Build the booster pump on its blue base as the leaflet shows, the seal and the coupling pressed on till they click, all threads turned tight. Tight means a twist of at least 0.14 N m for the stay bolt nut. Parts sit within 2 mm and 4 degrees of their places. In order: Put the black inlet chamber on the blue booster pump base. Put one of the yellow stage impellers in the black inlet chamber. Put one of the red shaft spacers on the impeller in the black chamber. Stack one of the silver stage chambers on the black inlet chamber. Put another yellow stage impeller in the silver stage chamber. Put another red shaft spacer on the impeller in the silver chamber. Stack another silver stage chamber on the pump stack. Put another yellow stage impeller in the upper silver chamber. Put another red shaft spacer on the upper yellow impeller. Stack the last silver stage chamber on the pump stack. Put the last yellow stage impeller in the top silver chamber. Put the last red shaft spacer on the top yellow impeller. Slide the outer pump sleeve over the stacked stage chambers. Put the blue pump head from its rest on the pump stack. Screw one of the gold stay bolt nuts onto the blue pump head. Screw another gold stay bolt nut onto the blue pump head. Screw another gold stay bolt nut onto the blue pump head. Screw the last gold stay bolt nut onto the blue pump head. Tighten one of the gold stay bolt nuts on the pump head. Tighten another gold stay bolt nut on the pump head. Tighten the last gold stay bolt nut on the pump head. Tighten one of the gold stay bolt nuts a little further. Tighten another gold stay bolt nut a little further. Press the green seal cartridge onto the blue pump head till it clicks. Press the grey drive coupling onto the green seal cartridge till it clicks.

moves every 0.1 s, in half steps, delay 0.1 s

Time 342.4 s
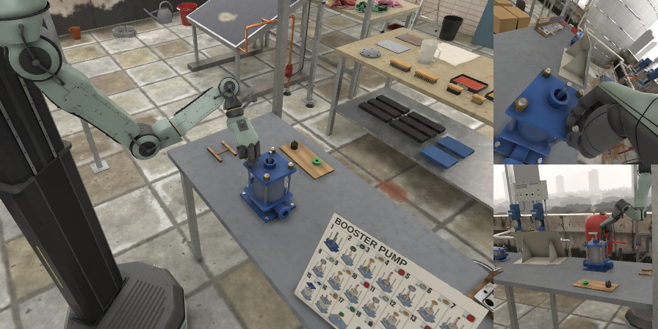C541 R500708503500600499541499409008t519543648i532571649m507569649r487550569e413676488

Rt504526489i497487495m500489495r500502498
Rt502519493i498490497m500492497r500501499
Rt500507498i499496499m500498499r500500501
Rt499500500i500501500m500501500r500499501
Rt500499500r500499501
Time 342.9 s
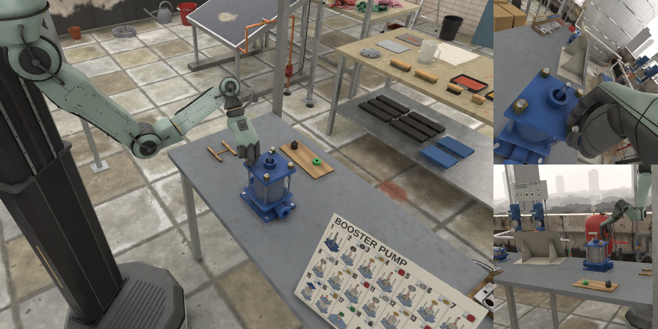C541 R500708503500600500541499409009t519542648i532572650m507569649r487551568e413676488

Rm500501500
Rt500500499i500501500m500502500
Rt500499500i500503500m500504500
Rt500494500i499508500m501509500r500499503
Rt501491500i499509500m501509500r500499506
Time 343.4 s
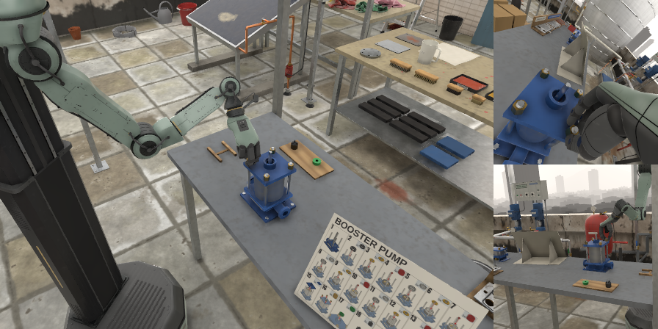C541 R500708503500600500540500409016t519539648i532575650m507572649r487550568e413676488

Ri499505500m501506501r500498508
Rt500496500i500501500m500503501r500499507
Rr500499505
Rt500501500r500500503
hold
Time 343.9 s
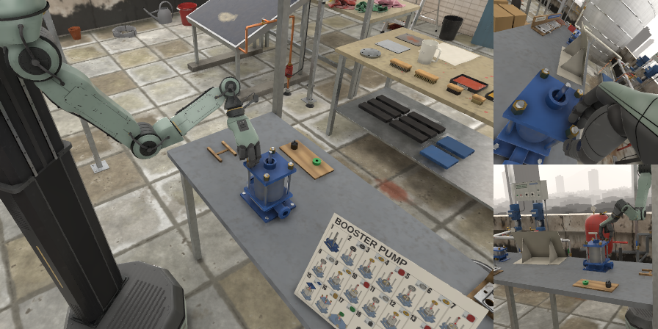C541 R500708503500600500540500409031t519531648i531581650m508581650r487548579e413676488

hold
R500500500502464500500
R500500500502430502500
R495500497500418500500t500500501
R497500497502418498500
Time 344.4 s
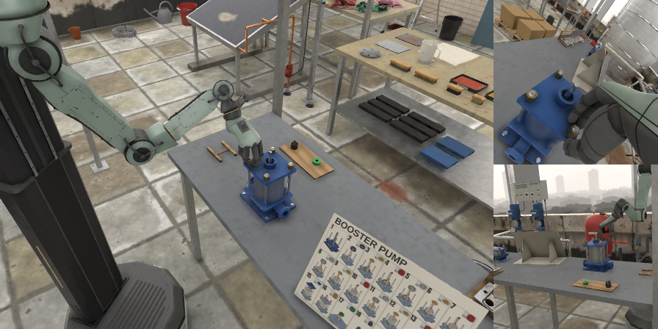C541 R500708503499600500575501433030t520532648i531581650m508581650r487548579e405682481

R498500498502420498500
R500500500502424498500
R500502500500426500500
R500502498500428500500
R500500498502428498500
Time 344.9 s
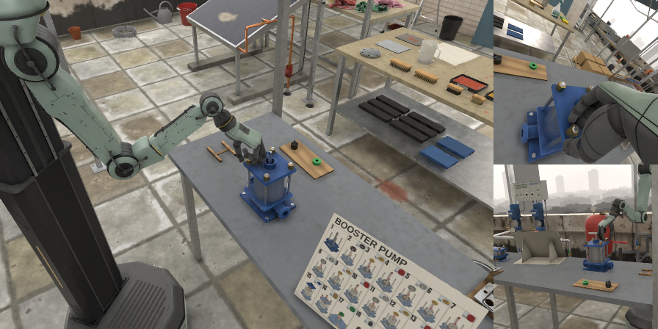C541 R500708502499600499600501500030t519532649i531581650m508581650r487548579e397686472

R500500498504428499500
R502500498502428500500
R502500498502428500500
R502500500502428500500
R502500500502426500500
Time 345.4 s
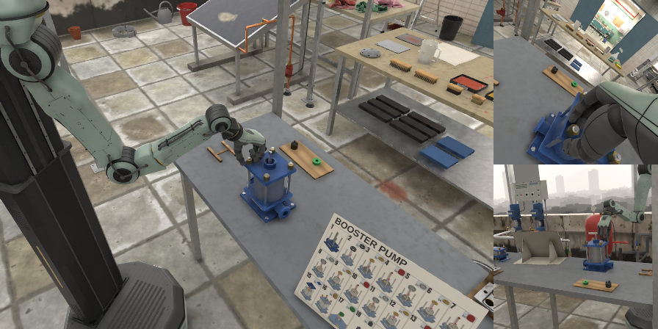C541 R500708502500600500576500565030t519532649i531581650m508581650r487548579e402685466

R502500498500426502500t500502500m500499500
R502498498500450502500t500506500i500496500m500495500
R500498500502482500500i500493500m500492500
Rt500506500i500490500
Rt500506500i500495500m500495500
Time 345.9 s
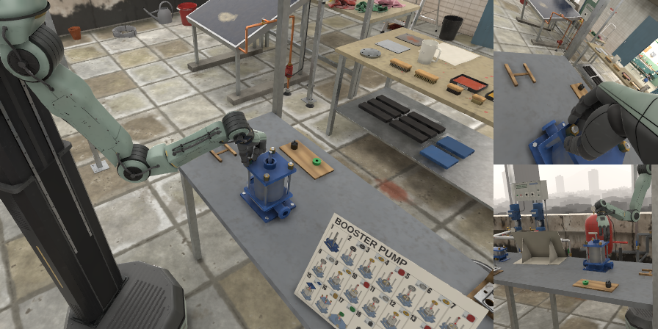C541 R501708502501600500548499588018t520537649i531574650m508574650r487548579e410682465

R500500500500500502500t500505500i500495500m500495500
Rt500507498i499497499m500496498
Rt502520492i498490496m500490495r500500497
Rt503525489i497488495m500489493r500500496
Rt502519493i498491497m500492496
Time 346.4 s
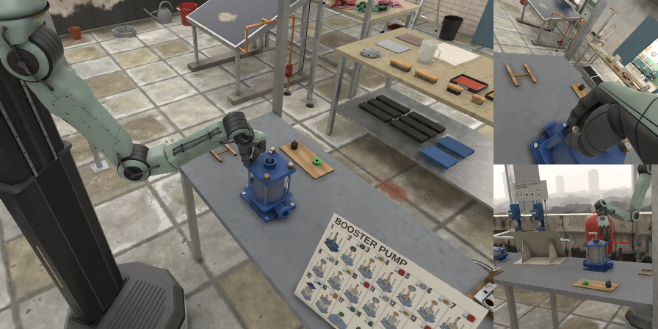C541 R501708502500600501548500588010t520542648i531571649m508571649r487548577e411681465

R500498500500502500500t502522491i498490496m499490495r500500497
R500498500500524500500t503526489i498487495m499488494r500500497
R500498500500552500500r500500497
R498498502498566500500t503530487i497485494m500487494r500501497
R498498502498568500500t504534484i496483493m500485493r500501497
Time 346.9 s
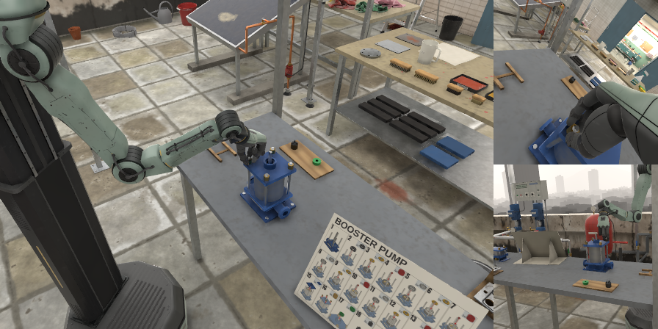C541 R500708502499600501574500568008t520543647i532571649m507570648r487549572e404685466

R500498502500546498500t505537482i496481492m500484492r500501497
R500498502500518498500t505535483i496482493r500501497
Rt505533484i496483493m499485492
Rt504531486i495485494m499486493r500501498
R500498502500502502500t504528488i495487495m499488494r500502499
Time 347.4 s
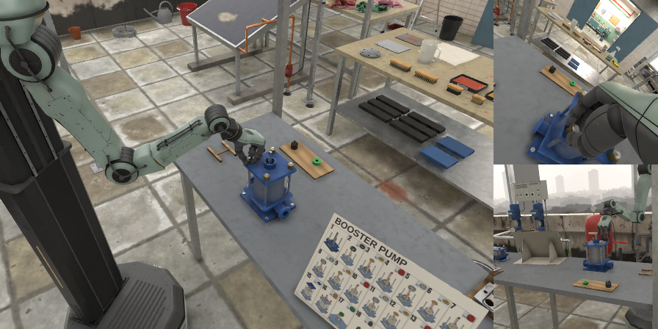C541 R500708502500600500586499551008t519544647i532570649m507570649r487550568e399686467

R502498502500524502500t504526489i496487495m500488495
R502498502500552502500m500489495
R500498502500566500500t504525490
R500498502498568500500i497487495
R502498500498546500500
